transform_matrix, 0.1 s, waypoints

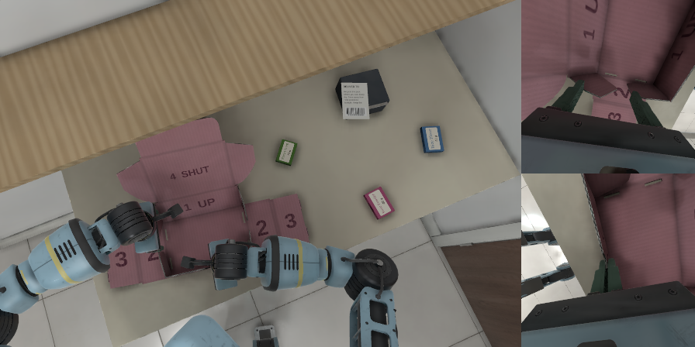R 386 -26 62, 1 26 -97, 100 2 1, 3. L 502 109 96, 2 0 -100, -100 -2 -2, 83. Base. Camera 365 -133 1069, 24 -5 -97, -18 -98 1
right matrix: -0.021 1.000 0.007 0.386 0.966 0.018 0.258 -0.026 0.258 0.012 -0.966 0.062; gripper: 0.003
left matrix: 0.020 -0.999 0.025 0.502 -1.000 -0.020 0.002 0.109 -0.002 -0.025 -1.000 0.096; gripper: 0.083
base: 0.000 0.000 0.000

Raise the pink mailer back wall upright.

right matrix: 0.002 1.000 0.022 0.389 0.968 -0.008 0.251 -0.026 0.252 0.020 -0.968 0.054; gripper: 0.000
left matrix: -0.009 -1.000 -0.008 0.469 -1.000 0.009 0.001 0.108 -0.001 0.008 -1.000 0.087; gripper: 0.079
base: 0.000 0.000 0.001
